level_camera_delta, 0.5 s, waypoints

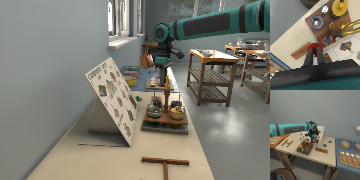R 137 239 880, 0 100 0, -48 1 -88, 13. Camera 408, 0 31 95, 100 -1 0

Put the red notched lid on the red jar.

R472502449499480500487
